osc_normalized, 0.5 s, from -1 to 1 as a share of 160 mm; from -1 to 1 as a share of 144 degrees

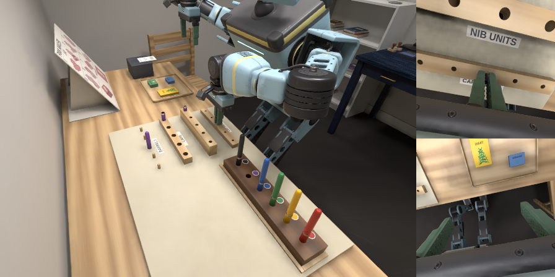R 340 -208 244, 0 0 -100, 0 -100 0, 110. L 384 137 45, 1 -1 -100, -1 -100 1, 5. Base. Camera 759 741 534, -38 -68 -63, -88 47 2

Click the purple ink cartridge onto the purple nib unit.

[0.000, 0.000, 0.000, 0.000, 0.000, 0.000, -1.00, 0.055, -0.063, 0.366, 0.000, 0.000, 0.000, 1.00, 0.000, 0.000, 0.000]
